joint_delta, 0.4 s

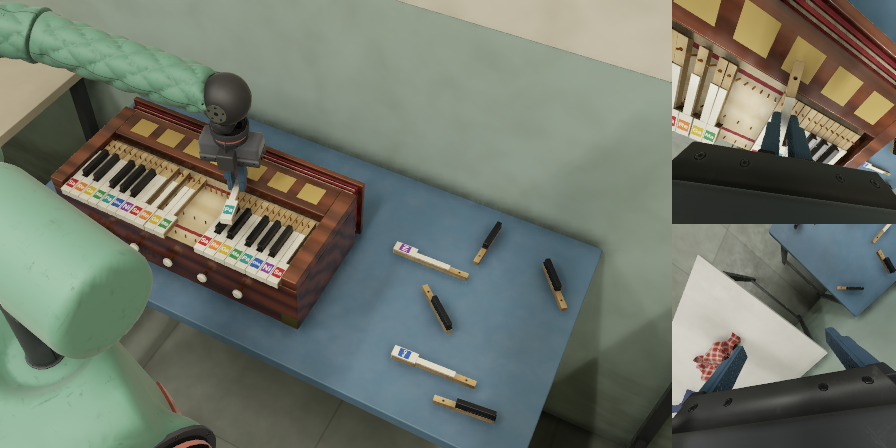R joints 119 57 -105 88 -75 100 -130, 809 -462 438, 0 0 -100, 35 94 0, 110. L joints 115 70 -118 134 92 -81 -83, 549 326 188, 1 0 -100, 58 -81 0, 11. Torso joints 570. Camera -18 -520 1243, 46 46 -76, 72 -69 1

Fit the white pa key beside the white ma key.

R498498499497500499499500 L506618506564484450296489
